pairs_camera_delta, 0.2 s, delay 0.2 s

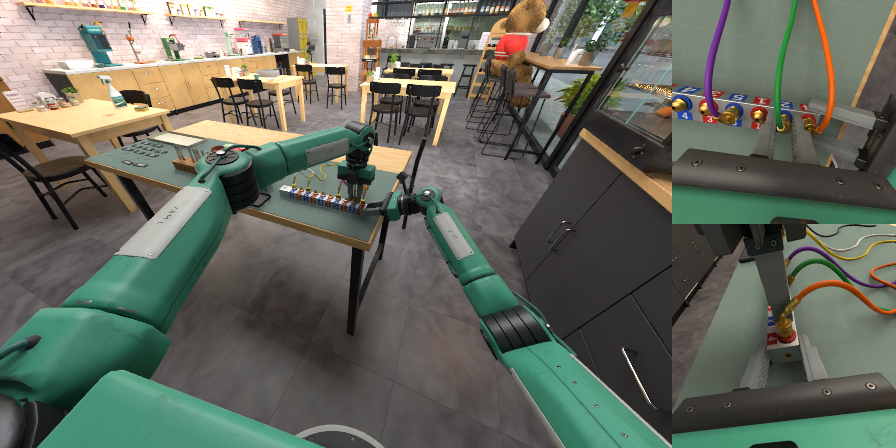R 100 -51 770, -85 7 52, 38 -59 71, 35. L 64 -88 766, 0 77 64, 92 25 -31, 18. Camera 474, 0 -77 -64

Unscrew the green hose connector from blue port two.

R: position x=+0 y=+0 z=+0 rotation rx=-0.1 ry=-0.1 rz=-0.2 grip=-10 | L: position x=-1 y=+0 z=+0 rotation rx=-0.2 ry=+29.7 rz=+24.4 grip=-8
